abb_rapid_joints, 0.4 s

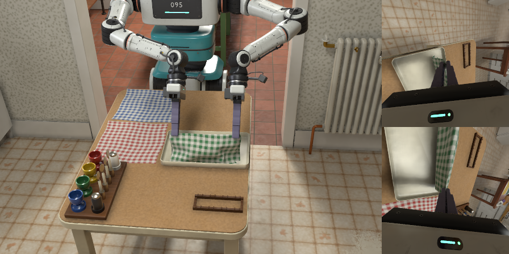R joints 87 -3 -97 65 57 -71 -16, 636 64 106, 57 1 -82, 82 2 57, 2. L joints 90 51 -100 96 -119 58 -33, 632 276 107, 57 0 -82, 82 2 57, 9. Torso joints 368. Base. Camera 1868 350 1017, -80 -15 -58, -15 99 -5
T_ROB_R: MoveAbsJ [87.3,-2.6,-96.6,64.9,57.0,-70.9,-15.8], vmax, fine, tool0;
T_ROB_R: g_MoveTo 1.8;
T_ROB_L: MoveAbsJ [90.2,50.8,-99.8,95.6,-119.4,57.8,-33.4], vmax, fine, tool0;
T_ROB_L: g_MoveTo 8.5;
Set_torso [367.8];
Set_base [0.0,0.0,0.0];

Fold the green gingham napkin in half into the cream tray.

T_ROB_R: MoveAbsJ [86.0,-0.8,-98.7,71.9,52.2,-71.6,-9.0], vmax, fine, tool0;
T_ROB_R: g_MoveTo 0.0;
T_ROB_L: MoveAbsJ [87.9,53.6,-100.7,101.6,-126.7,57.0,-27.3], vmax, fine, tool0;
T_ROB_L: g_MoveTo 4.7;
Set_base [-0.2,0.0,0.0];
